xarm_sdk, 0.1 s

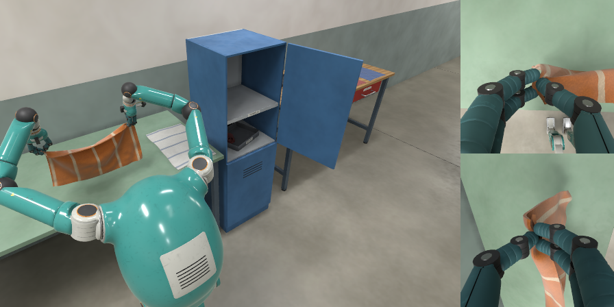R 621 -143 1137, 41 1 -91, -91 1 -41, 0, tips 0 -7 146, 12 4 146, -12 5 147. L 616 274 1137, 40 1 -92, -3 -100 -2, 0, tips 0 7 145, 12 -5 147, -12 -5 146. Base. Camera -774 266 1908, 64 -50 -58, -61 -79 0
right.set_servo_cartesian([620.5, -142.5, 1137.3, -155.9, 0.7, -90.2])
right.set_gripper_position(0)
right.move_thumb(0.0, -7.2, 145.5)
right.move_index(11.5, 4.1, 146.3)
right.move_middle(-11.5, 5.0, 146.6)
left.set_servo_cartesian([615.8, 273.5, 1136.5, -178.8, -23.8, -2.2])
left.set_gripper_position(0)
left.move_thumb(0.0, 6.8, 145.4)
left.move_index(11.5, -4.9, 147.5)
left.move_middle(-11.5, -4.5, 146.4)
base.move(0.0, 0.0, 0.0)

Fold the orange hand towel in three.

right.set_servo_cartesian([620.7, -142.6, 1137.3, -155.9, 0.7, -90.2])
right.move_thumb(0.0, 22.6, 125.7)
right.move_index(11.5, -18.0, 133.6)
right.move_middle(-11.5, -18.2, 133.5)
left.set_servo_cartesian([615.9, 273.5, 1136.5, -178.8, -23.8, -2.2])
left.move_thumb(0.0, -7.4, 138.2)
left.move_index(11.5, 8.0, 141.4)
left.move_middle(-11.5, 6.3, 142.0)
base.move(0.1, 0.0, 0.0)
